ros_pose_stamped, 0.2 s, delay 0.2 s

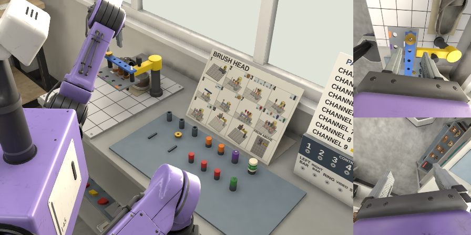R 379 -188 334, 0 0 -100, 0 100 0, 94. L 104 778 296, 0 0 -100, 78 62 0, 47. Base. Camera 398 -591 1001, -3 79 -61, 100 3 0
right_pose: {position: {x: 0.3791, y: -0.1884, z: 0.3337}, orientation: {x: -0.001, y: 1.000, z: 0.000, w: 0.001}}
right_gripper: {position: 0.0940}
left_pose: {position: {x: 0.1040, y: 0.7777, z: 0.2956}, orientation: {x: -0.434, y: -0.901, z: -0.002, w: 0.001}}
left_gripper: {position: 0.0472}
base: {forward: 0.0000, left: 0.0000, turn_left: 0.000}

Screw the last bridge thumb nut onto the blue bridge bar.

right_pose: {position: {x: 0.3799, y: -0.1885, z: 0.3334}, orientation: {x: -0.001, y: 1.000, z: 0.000, w: 0.000}}
left_pose: {position: {x: 0.1741, y: 0.7354, z: 0.3009}, orientation: {x: -0.274, y: -0.962, z: -0.001, w: -0.003}}
base: {forward: -0.0001, left: 0.0000, turn_left: 0.000}
